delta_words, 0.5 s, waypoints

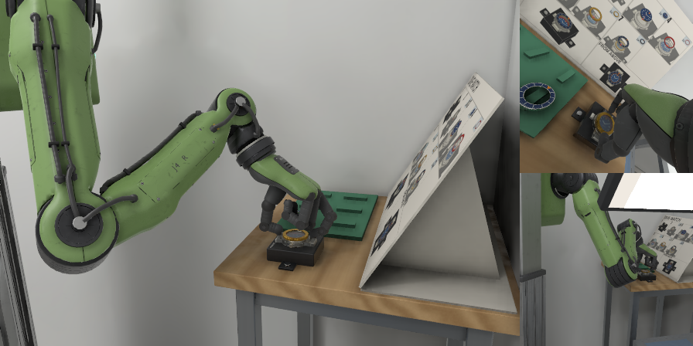R 48 302 684, -3 100 -9, 95 0 -33, 28, tips 16 18 107, 16 76 107, 6 45 63, -10 42 56. Base. Camera 331, -1 27 96, 100 3 0

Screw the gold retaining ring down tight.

R right 2 up 2 near 1 tipnear 23 ccw 45 tipright 2 open 1t499499500i499501500m500499511r500498509 B500500500
